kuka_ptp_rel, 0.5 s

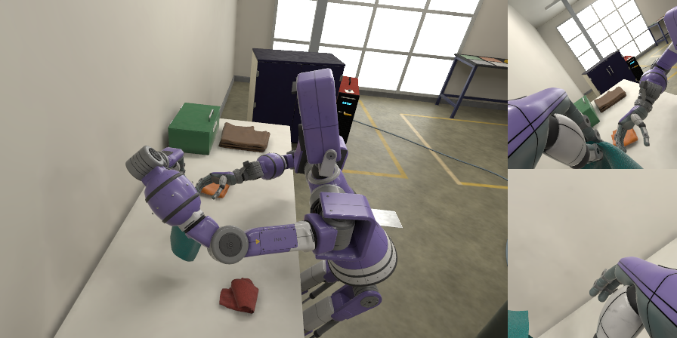R joints 31 59 -21 136 10 -39 126, 493 -142 201, 47 82 -34, 87 -50 0, 70, tips 15 4 124, 21 89 126, 4 90 125, -12 89 122. L joints 114 24 -44 62 117 -94 -47, 544 45 407, -8 -37 -92, 10 92 -38, 0, tips 16 -41 125, 22 -50 126, 5 -49 126, -13 -46 122. Torso joints 418. Base. Camera 318 872 991, -1 -84 -54, -99 -5 9

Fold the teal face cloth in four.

R: PTP_REL {A1 16.18, A2 7.50, A3 -12.44, A4 -7.26, A5 19.78, A6 12.46, A7 -12.16}
R: GRIP(70.3)
L: PTP_REL {A1 -2.74, A2 3.88, A3 1.13, A4 11.17, A5 -0.20, A6 3.36, A7 6.30}
